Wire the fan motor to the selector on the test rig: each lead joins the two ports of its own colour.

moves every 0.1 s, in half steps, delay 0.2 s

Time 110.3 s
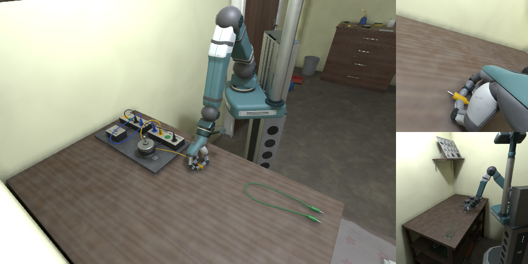C537 R498671413522592466415500447002t519533607i519555609m506545562e526543479

R501502502488510494500
R501502502
hold
hold
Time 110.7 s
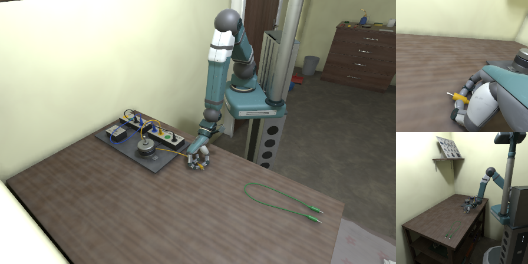C537 R498671413522583449408500460002t518533606i519555609m506545562e524545477

R500486500t500504497i502490494m500500501
R498466501t500507496i502488493
R489444505504498505500
R477428511511494510500
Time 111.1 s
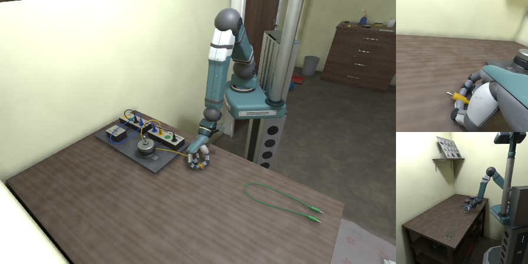C537 R498669413522583449408500460002t518533606i522555609m506545563e525544477

R460412517519488515500m500500499
R445400524526482521500
R437396530529480524500
R435398531531478523500
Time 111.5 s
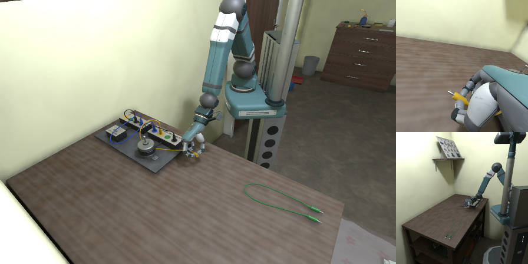C537 R491654416518589458411497455002t518533607i519555608m506545563e530535489

R435400531532476520500
R433400532531476518500
R431402536530478517500
R424410541527482514500
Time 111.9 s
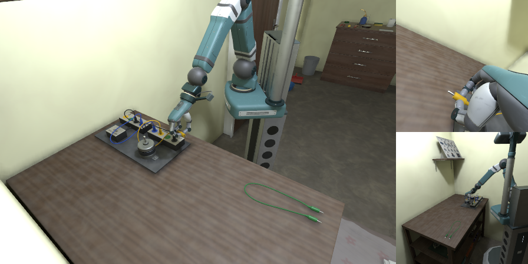C537 R478633424508598481420495440002t518533607i519555608m506545562e536527505

R415428550520494508500
R407446560513506505500
R400460568506516504500
R398470574503522501500
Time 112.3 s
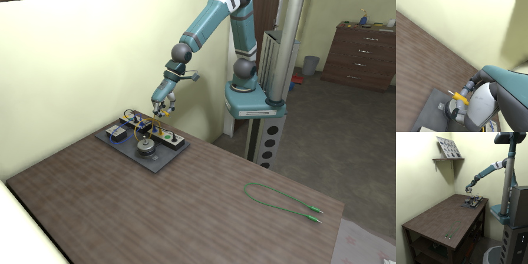C537 R462616433501600498426500433002t518533607i519555608m506545562e538525511

R397476576500524500500
R398478578501524502500
R399484580503520505500
R401496581504512509500
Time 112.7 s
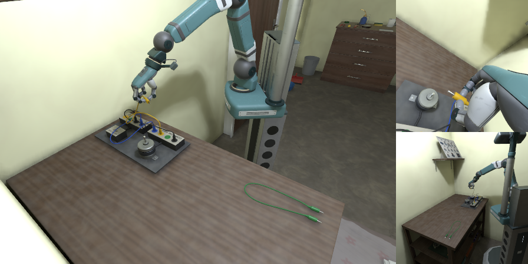C537 R441609447500600500417500445002t518533607i519555608m506545562e533526513

R411524578510496522500
R426550576518480533500
R438564574525472539500
R444566574531470541500
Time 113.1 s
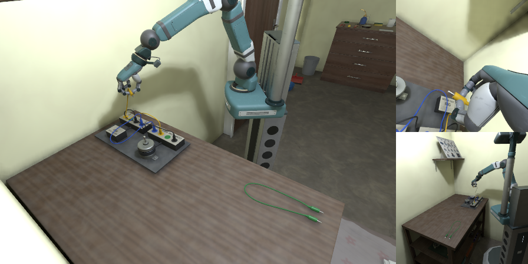C537 R422611463490599505415495447002t518533607i519555608m506545562e525528514

R445570571533472542500
R445570571535474541500
R446574568537476540500
R449578565539478539500
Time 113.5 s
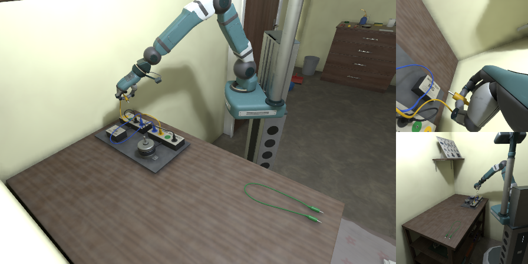C537 R409624478460589521431486429002t518533607i519555608m506545562e518531515

R455578558533484531500
R464574549524492522500
R474562537515498513500
R482550527
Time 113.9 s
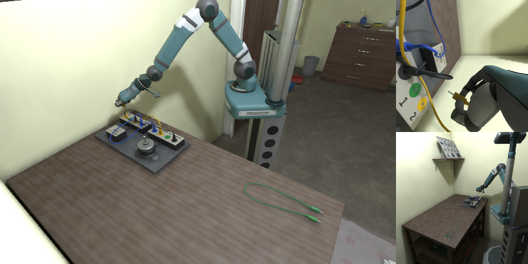C537 R398639491437570534444491417002t518533607i519555608m506545562e506538514

R488534517501502502500
R494522510
hold
R499502503500500500500
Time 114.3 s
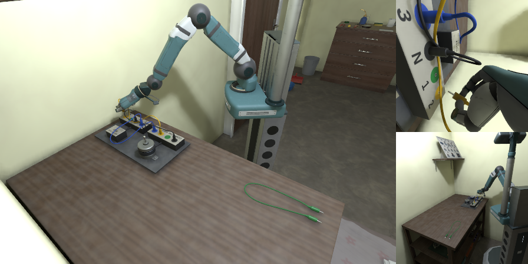C537 R394648496435566537444492417002t518533607i519555608m506545562e497545514

hold
hold
R500504500504498503500t499506496i502489494
R501510502506496508500t499505496i502490494
R501514502507494510500t499504497i501491495
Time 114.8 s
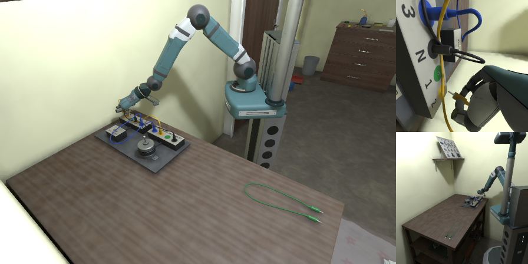C537 R394649496434565538444492417002t518533607i519555608m506545562e496545514

R500514500506496508500t500503497
R496512500
R493510499
R496508500t500502498i502492495
